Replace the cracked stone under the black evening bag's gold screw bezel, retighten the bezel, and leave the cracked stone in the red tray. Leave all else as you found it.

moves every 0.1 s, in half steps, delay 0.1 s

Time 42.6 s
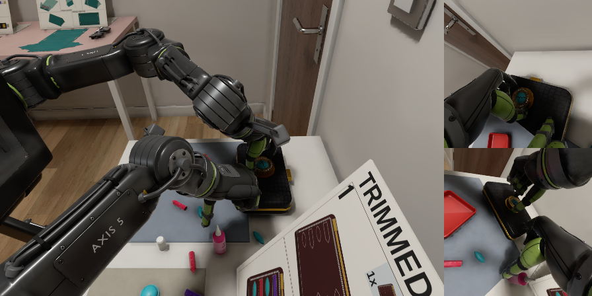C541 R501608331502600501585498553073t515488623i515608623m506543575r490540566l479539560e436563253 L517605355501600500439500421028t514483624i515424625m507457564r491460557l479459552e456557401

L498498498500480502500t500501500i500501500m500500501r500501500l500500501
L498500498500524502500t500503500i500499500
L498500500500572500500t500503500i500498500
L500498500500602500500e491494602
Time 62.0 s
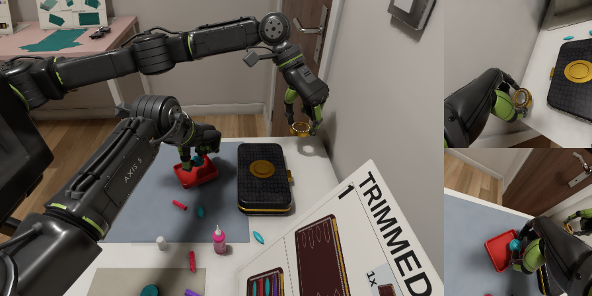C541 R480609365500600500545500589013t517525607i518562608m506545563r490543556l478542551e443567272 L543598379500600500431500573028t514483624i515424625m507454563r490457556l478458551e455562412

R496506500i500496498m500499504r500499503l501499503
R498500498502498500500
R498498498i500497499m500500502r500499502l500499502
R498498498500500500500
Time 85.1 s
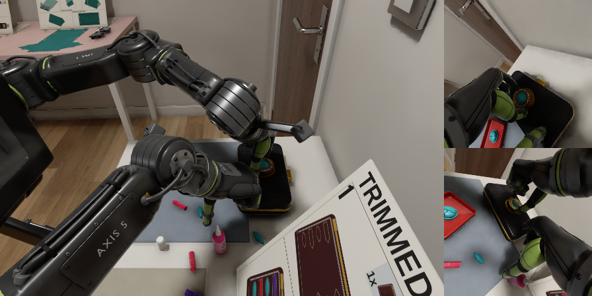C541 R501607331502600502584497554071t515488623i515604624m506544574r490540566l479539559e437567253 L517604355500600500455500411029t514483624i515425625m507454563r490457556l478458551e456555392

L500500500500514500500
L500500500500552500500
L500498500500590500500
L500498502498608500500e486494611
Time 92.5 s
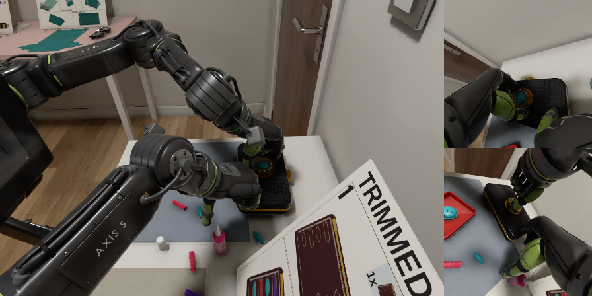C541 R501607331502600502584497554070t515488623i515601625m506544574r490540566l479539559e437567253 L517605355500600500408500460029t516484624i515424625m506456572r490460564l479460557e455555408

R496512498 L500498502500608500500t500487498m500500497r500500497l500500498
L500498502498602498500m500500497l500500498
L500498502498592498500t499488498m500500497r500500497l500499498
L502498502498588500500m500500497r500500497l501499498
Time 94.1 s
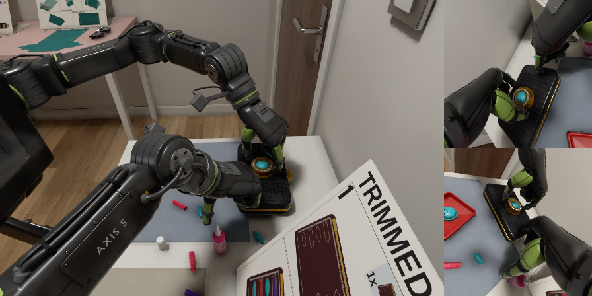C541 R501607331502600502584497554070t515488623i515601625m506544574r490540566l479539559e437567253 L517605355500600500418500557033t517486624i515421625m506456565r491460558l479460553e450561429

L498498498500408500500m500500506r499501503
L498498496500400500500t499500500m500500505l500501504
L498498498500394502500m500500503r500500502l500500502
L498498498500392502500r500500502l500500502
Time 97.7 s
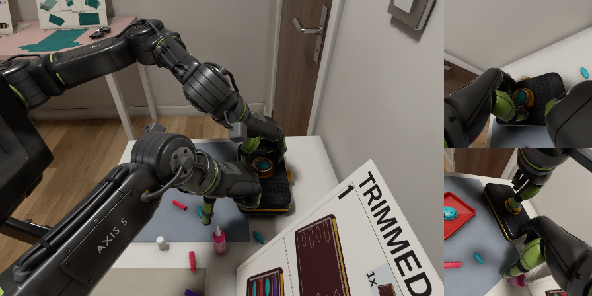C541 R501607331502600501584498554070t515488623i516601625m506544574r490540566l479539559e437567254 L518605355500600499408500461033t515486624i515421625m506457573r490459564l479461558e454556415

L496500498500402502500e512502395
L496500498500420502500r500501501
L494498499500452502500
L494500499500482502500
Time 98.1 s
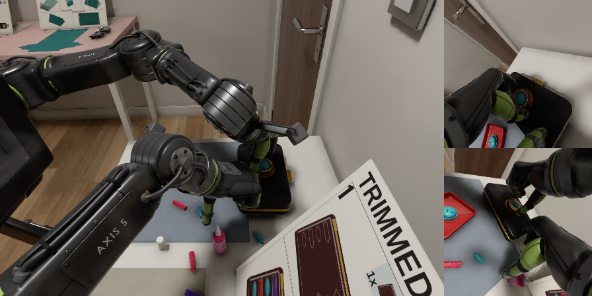C541 R501607331502600501584498554070t515488623i515601625m506544574r490540566l479539559e437567254 L518605355501600500452500412033t515486624i515421625m506457574r490460565l479461559e456556394

R496512500
hold
hold
hold
hold
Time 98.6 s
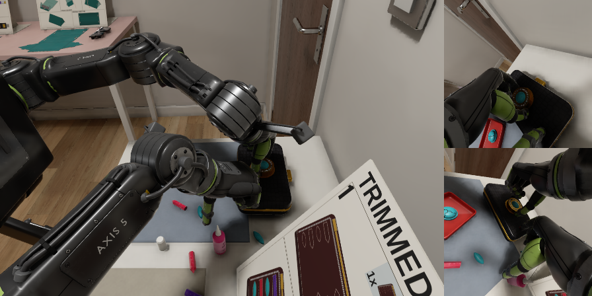C541 R501607331502600501584498554069t515488623i515601625m506544574r490540566l479539559e437567254 L517605355500600500455500411033t515486624i515421625m506457574r490460566l479461559e456556391

L498498500500504500500t500495500i500505500
L498498498500516500500
L500498500500552500500t500499500i500501500
Ri501491502 L500498500500590500500t500497500i501505500
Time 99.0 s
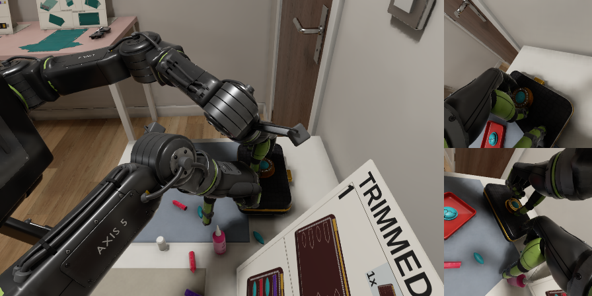C541 R501607331502600501584497554069t515488623i515600625m506544574r490540566l479539559e437567254 L517605355500600500446500416029t515483624i514422626m506457574r490460566l479461559e456556393

L500498502500606498500t500493499i501509499m500500497r500499498l500500498e486492607
L500498502500610498500t500489498i502512498r500500497l501500497
L498498500500612500500m500500497r500500497
L500498500500610500500t500487498i501512498m500500497r500500497l501499498e477520582
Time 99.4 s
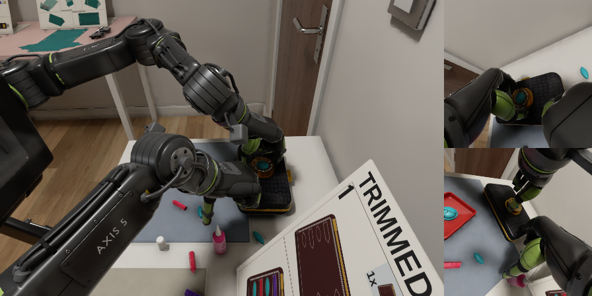C541 R501607331502600501584497554069t515488623i515600625m506544574r490540566l479539559e437567254 L517605355499600500402500479028t516483624i515423625m506457571r490460563l479461557e454555414

L500498500498602498500m500500497r500500497l501500498
L500498500498592498500m500500497l500500498
L502496500498586500500m500500497r500500497l500500498
L502498500498584500500
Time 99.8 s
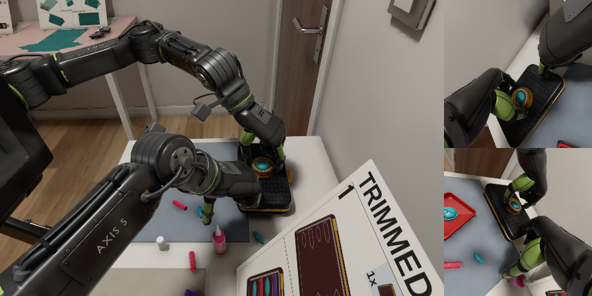C541 R501607331502600501584497554069t515488623i515600625m506544574r490540566l479539559e437567254 L517605355500600501415499552028t516483624i515423625m506456567r490460560l479460554e450561427

L500498500498584500500m500500497r500499497l500499498
L500498500500580500500e511522473
L500498498500570500500t499490499i501510499
Ri502491502 L500498498498540500500t500496500i501504500m500500501r500500501
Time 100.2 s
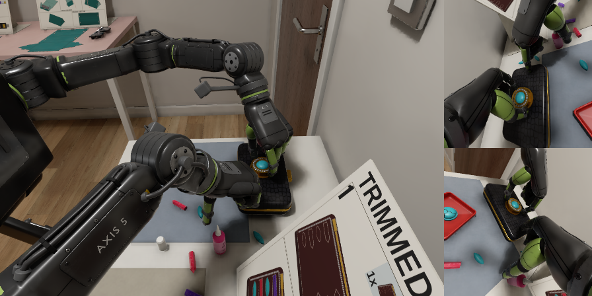C541 R501607331502600501584498554069t515488623i515600625m506544574r490540566l479539559e437567254 L517605355500600501460499591028t516483624i515424625m506456564r490459557l478459552e452566425

L500498500498504500500t500501500i500499500r500501501l500501501
R494512497 L500498500500464502500t500502500i500497500
R494510497 L500498500500432502500
L498498500500418500500e485466530
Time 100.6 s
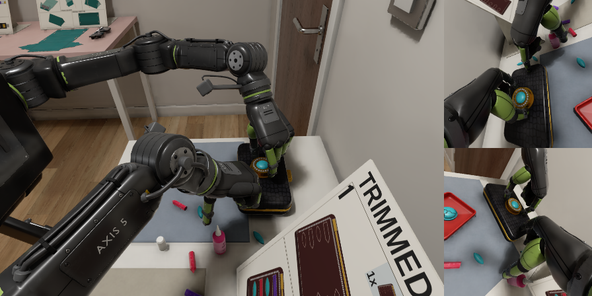C541 R501607331502600501584497554069t515488623i516600625m506544574r490540566l479539559e437567254 L518605355500600500452500588032t516485624i515422625m506456565r490460558l478460553e452567424

Ri501491502 L496498500500416500500
L496498498500414500500
L498498498498412502500t499500500m500500504r500500502l501500502
L498498498498406502500m500500506l501501502
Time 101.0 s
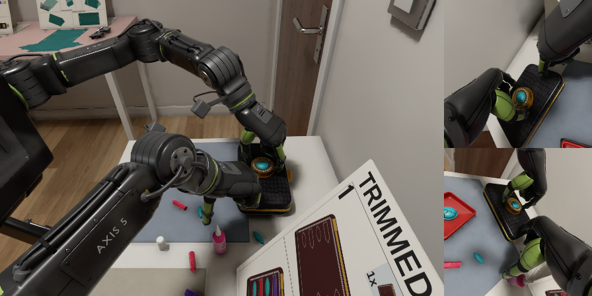C541 R501607331502600501584498554069t515488623i516600625m506544574r490540566l479539559e437567254 L517605355500600500410500543032t516486624i515421625m506456566r490460558l478460553e450560428

L498498498500400500500m500500506r500499504l500501505
L498498498502394500500m500500504r500500504
L498498498500390502500r500499503
L496498498500388502500m500500502r500500502
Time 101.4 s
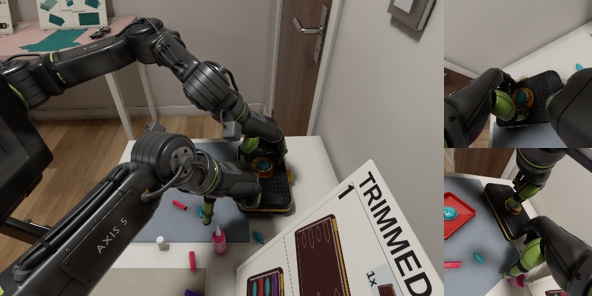C541 R501607331502600501584498554069t515488623i516600625m506544574r490540566l479539559e437567254 L518605355500600499405500469033t515486624i515421625m506457572r490460563l478461558e453556417

L496498498502396502500m500500501r500500502l501500501
L496500498502412502500e507504400
L494500497500440502500t500498500i500502500m500500501
L496498500500476500500t500494499i501506499m500500499l500499500
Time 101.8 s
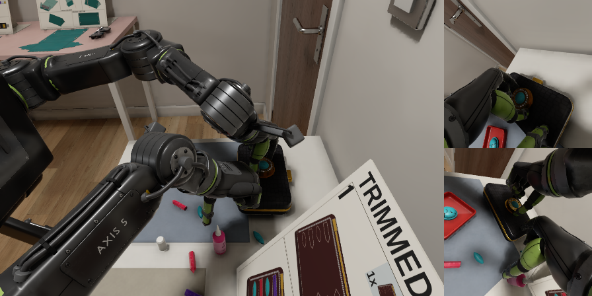C541 R501607331502600501584498554069t515488623i516600625m506544574r490540566l479539559e437567254 L518605355500600500449500414033t515486624i515421625m506457574r490460565l479461559e456556396

L498500500500520500500t500495500i500505500m500500501r500500501l500500501
Ri500491502 L500500502500568500500m500499500l500499500
L498498502500600500500t500493499i501508499m500500498r500500498l500500498
L498498502500610500500t500489498i502511498m500500497l501500497e484496605
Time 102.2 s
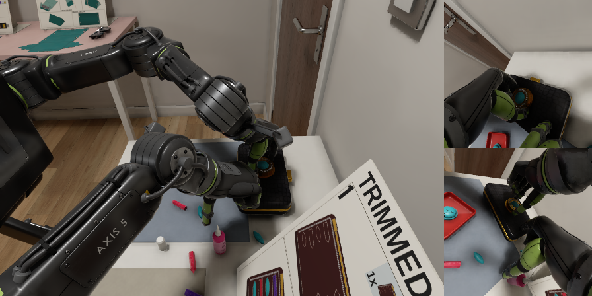C541 R501607331502600501584498554070t515488623i516601625m506544574r490540566l479539559e437567254 L518605355500600500427500432030t516484625i514423626m506456574r490460566l479461559e456556399

L498498500500612500500m500500497r500500497l501500497
L498498500500612500500t499487498i501511498m500500497r500500497l501499497
L500498500500606498500m500500497e478520574
L500498502498598498500i501512499m500500497r500500497l500500498
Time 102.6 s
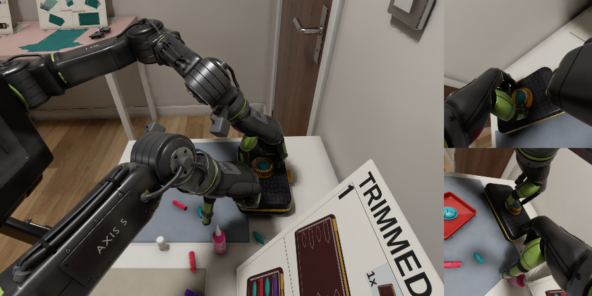C541 R501607331502600501584498554069t515488623i515601625m506544574r490540566l479539559e437567254 L517606354499600500400499508028t516483624i515423625m506456570r491460562l479460555e452557420

L500496502498592498500t499488499m500500497r499500497l500500498
L502498500498590498500
L502498500500586498500i501512498m500500497r500499497l500499498
L500498500500584500500
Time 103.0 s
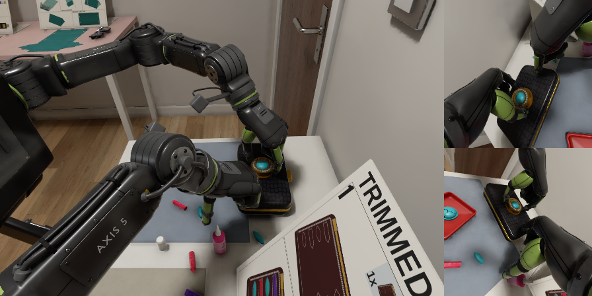C541 R501607331502600501584498554069t515488623i515600625m506544574r490540566l479539559e437567254 L517605355500600500428500569029t516483625i515424626m506456566r490460559l479460553e450563428

L500498500498578500500
L500498500498560500500t500493499i501507499
Ri501491502 Lt500499500i500501500m500500501r500500501
L500498500500490500500t500502500i500498500l500500501e497490506
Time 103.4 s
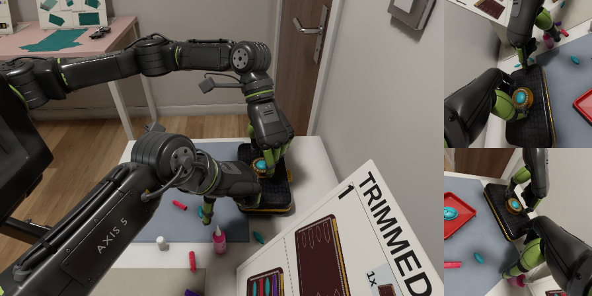C541 R501607331502600501584498554069t515488623i515600625m506544574r490540566l479539559e437567254 L517605355500600500469500595029t516483625i515423625m506456565r491459557l479459552e453568422

L500498500500450500500t499503500i500497500
L500498500500424500500
L496498498498416500500
L496498498498416500500m500500504r500500502l500501502
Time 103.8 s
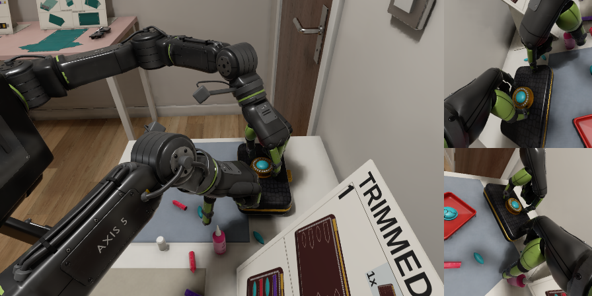C541 R501607331502600501584498554069t515488623i515600625m506544574r490540566l479539559e437567254 L518606355500600501434500576033t516486625i515420625m506456566r491459558l479459553e451565427

L498498498500414502500m500500506l500502503
L498498498500410502500t499500500m500500506r499499504l501502503
L498498498500406500500m500500505r499500504l501501503
L498498498500398500500l500500502
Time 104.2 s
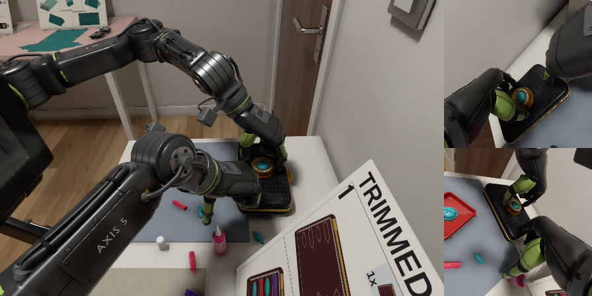C541 R501607331502600501584498554069t515488623i515600625m506544574r490540566l479539559e437567254 L517606355499600500402499520034t515487625i515420625m506456572r490459562l479461556e450559426

L498498498500392500500r500500502l500500502
L498498498500388502500r500500502e524490398
L496498498500390502500l500500502
Ri501491502 L496498498502402502500t500499500
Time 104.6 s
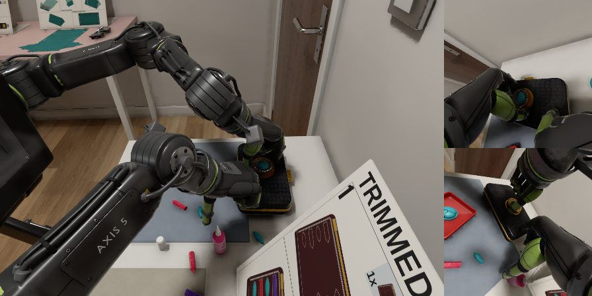C541 R501607331502600501584498554069t515488623i515600625m506544574r490540566l479539559e437567254 L518605355500600499418500443034t515487625i515420625m506456574r490459565l479461558e455556409

L494502497502420502500r500501501
L494500497500450502500
hold
hold
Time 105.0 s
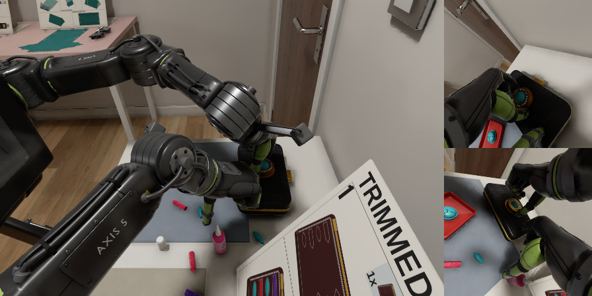C541 R501607331502600501584498554069t515488623i516600625m506544574r490540566l479539559e437567254 L517605354500600499455500411033t515486625i515420625m506456574r490460566l478461560e456557392

hold
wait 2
L500500500
hold
hold
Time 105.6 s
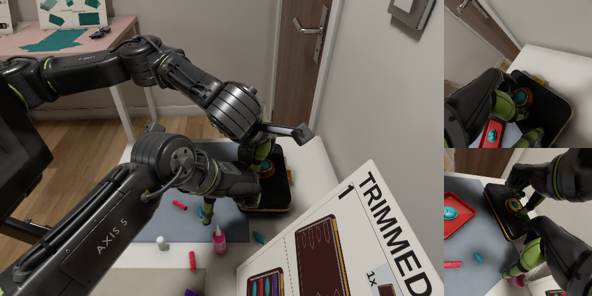C541 R501607331502600501584498554069t515488623i516600625m506544574r490540566l479539559e437567254 L517605355500600500455500411033t515486625i515420625m506456574r490460566l478461560e456558391

hold
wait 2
L498496502500504500500t500495500i500505500
L496496502500514500500e498490516
L498496502500552500500i500505500
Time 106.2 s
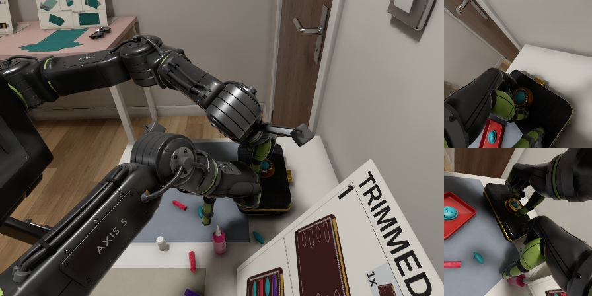C541 R501607331502600501584498554069t515488623i516600625m506544574r490540566l479539559e437567254 L517605355500600500453500412030t515484625i515422626m506456574r490460566l478461560e456558392

L500498500500590498500t500497499
L500498502500608498500t500493499i501508499m500500497r500499498l501499498e488494605
L498498502500610500500t500489498i501511498r500500497
R496512498 L500496500500610500500m500500497r500500497l501499497
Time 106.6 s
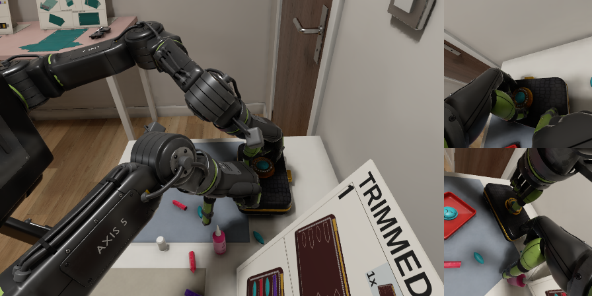C541 R501607331502600501584498554069t515488623i515600625m506544574r490540566l479539559e437567254 L517606355500600500408500460029t515483624i515423626m506456572r490460565l479461559e455555409

L500496500500608498500t500488498i501512498m500500497r500500497e477518580
L500496500498602498500m500500497r500500497l501500498
L500496500498594500500m500500497r500500497l500500498
L500496500498588500500m500500497r500500497l500500498
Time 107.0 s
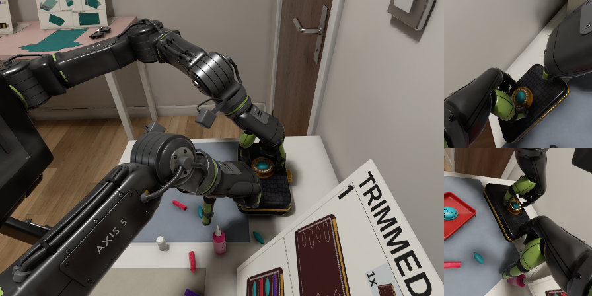C541 R501607331502600501584498554069t515488623i515600625m506544574r490540566l479539559e437567254 L517606355500600501407499537028t516482624i515423625m506456569r490460561l479460556e451559426

L500496500498584500500
R494512497 L500496500498584500500t499488498m500500497r500499497l500499498
L500496498498580500500
L500496498498568500500t499491499i501510499e519514458
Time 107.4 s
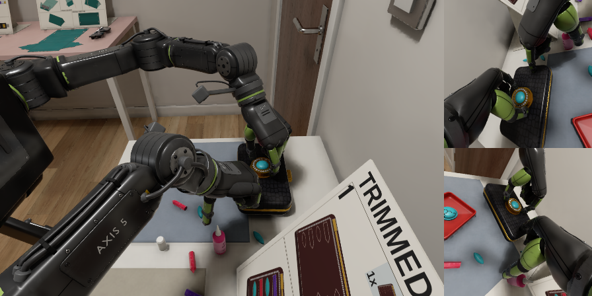C541 R501607331502600501584497554069t515488623i515600625m506544574r490540566l479539559e437567254 L517606355500600500448500585028t516482624i515423625m506456565r490459558l478460553e451566427

L500496498500540500500t500496500i501504500m500500501r500500501l500501500
L498496500500506498500t500501500i500499500l500501501
L498496500500464500500t500502500i500497500r500501501
L498498500500432502500
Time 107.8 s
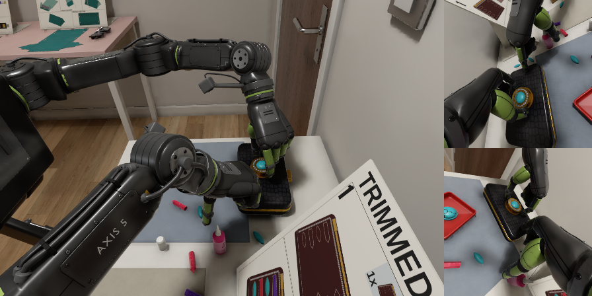C541 R501607331502600501584497554069t515488623i515600625m506544574r490540566l479539559e437568254 L517605355500600500465500594030t516484625i515422626m506456565r490459558l478460553e453568423

L498498500500418502500
L498498498500414500500t500501500m500500501r500500501l501500501
L498498498500416500500m500500502r500500502l501500502
L498498498500412500500m500500503
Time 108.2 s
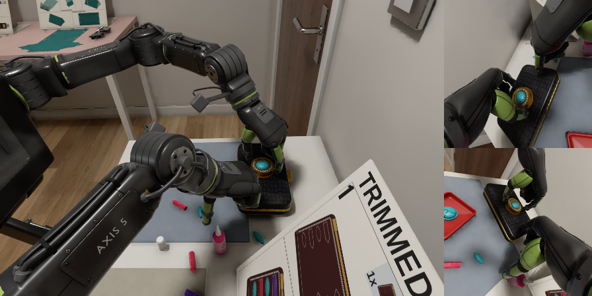C541 R501607331502600501584498554069t515488623i515600625m506544574r490540566l479539559e437568254 L517605355500600500418500557032t516485624i515420625m506456566r490460559l478460554e450563428

L498498498500406502500m500500504r500500503l500500502
L498498498500400500500m500500505r500499503l500501502
L498498498500394500500m500500505r500499503l500501503
L498500498500390502500r500500502e523482406
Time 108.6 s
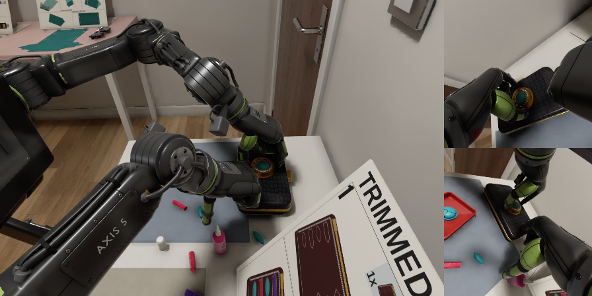C541 R501607331502600501584498554069t515488623i515600625m506544574r490540566l479539559e437568254 L517605355500600500401500489033t516486624i515420625m506456571r490460563l479461557e452558421

L498500498500388502500r500500502
L496498498502396502500l500500501
L494500497502412502500r500500501
L494500499502440502500i500505500m500500501r500500501
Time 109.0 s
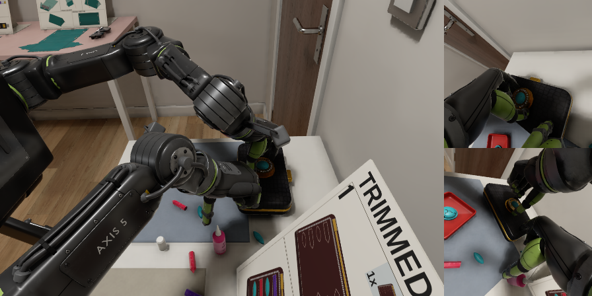C541 R501607331502600501584498554069t515488623i515600625m506544574r490540566l479539559e437567254 L518605355500600500438500421033t515486624i515420625m506456574r490459565l478461559e456556400

L496500500500476502500
L498498500500520500500i500501500
L500498502500568500500t500495499i500504499m500500499e496488572
L500498500500600500500t500490499i501508499m500500497r500500497l501499498
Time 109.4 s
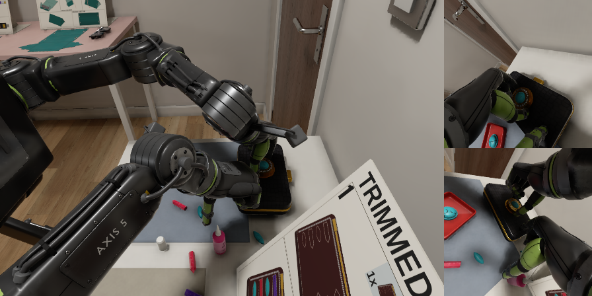C541 R501607331502600501584497554069t515488623i516600625m506544574r490540566l479539559e437567254 L517605355500600500441500419032t515486624i515422626m506456575r490459566l478461559e456557394

Ri500491502 L498498500500608500500t500488499i501511499
L498498500500610500500t500489499i501510499m500500497l501499497e479506600
L498500500500612500500t500488498i501512498m500500497r500500497
L500500500498606498500m500500497l500500498
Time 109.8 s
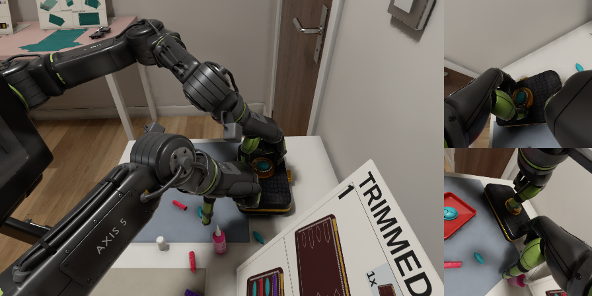C541 R501607331502600501584498554069t515488623i515600625m506544574r490540566l479539559e437567254 L517605355499600501401499487028t516483624i515423625m506456571r490459563l479460556e454556416

Ri501491502 L500498500498598498500m500500497r500500497l500500498e482524556
L500498500498592500500m500500497r500500497l500500498
L500498500500586500500
L500498500498586500500m500500497r499499497l500499498
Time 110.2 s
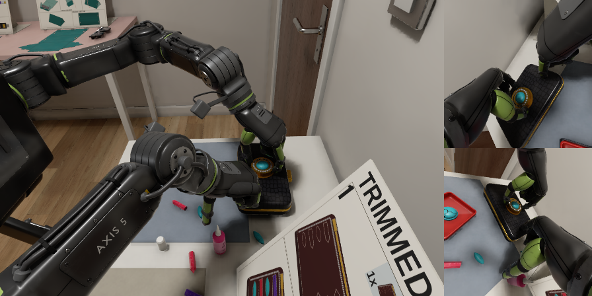C541 R501607331502600501584498554069t515488623i515600625m506544574r490540566l479539559e437567254 L517605355500600501418499557028t516483624i515423625m506456567r491459559l479460554e450561428

L500498500498582500500
L500498500498576498500
L500498500500560500500t499493499i501507499
L500500500500528500500t500499500i500501500m500500501r500500501
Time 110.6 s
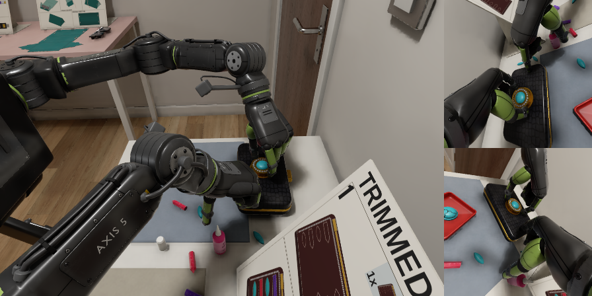C541 R501607331502600501584498554069t515488623i515600625m506544574r490540566l479539559e437567254 L517605355500600500463500593028t516483624i515423625m506456565r490459557l478459552e452568425

Ri502491502 L498498500500490500500t500502500i500498500l500500501e495492509
L498498500500450500500t500502500i500498500
L500498500500424500500t500502500
Ri501492502 L498498500500418502500t500501500
